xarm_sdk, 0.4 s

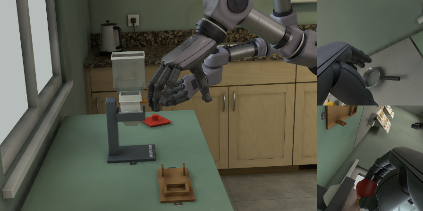R 429 -243 201, 94 -24 -26, 25 97 1, 33, tips 15 24 124, 23 72 125, 5 71 125, -12 43 56, -28 40 51. L 592 425 389, 0 0 -100, -100 0 0, 96, tips 15 12 123, 26 -105 124, 5 -106 125, -16 -106 122, -40 -102 103. Base. Camera 903 1350 660, -26 -92 -28, -96 28 -4
right.set_servo_cartesian([428.7, -243.1, 201.4, 178.6, 75.1, 164.4])
right.set_gripper_position(288)
right.move_thumb(14.9, 24.1, 124.3)
right.move_index(22.7, 71.9, 125.2)
right.move_middle(5.0, 71.5, 125.3)
right.move_ring(-11.8, 42.9, 55.7)
right.move_little(-27.7, 40.1, 51.2)
left.set_servo_cartesian([592.2, 425.0, 389.4, -180.0, 0.0, -90.0])
left.set_gripper_position(850)
left.move_thumb(15.0, 12.0, 123.1)
left.move_index(25.9, -105.4, 124.4)
left.move_middle(5.0, -106.2, 125.3)
left.move_ring(-16.1, -106.3, 121.7)
left.move_little(-39.7, -102.0, 103.2)
base.move(0.0, 0.0, 0.0)

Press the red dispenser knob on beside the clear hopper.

right.set_servo_cartesian([443.4, -247.2, 200.8, 179.7, 74.7, 165.5])
right.set_gripper_position(159)
right.move_thumb(20.2, 63.2, 108.1)
right.move_index(20.8, 50.6, 119.1)
right.move_middle(5.0, 50.1, 117.1)
right.move_ring(-11.7, 42.9, 55.7)
right.move_little(-27.3, 39.4, 50.8)
base.move(0.0, 0.1, 0.0)
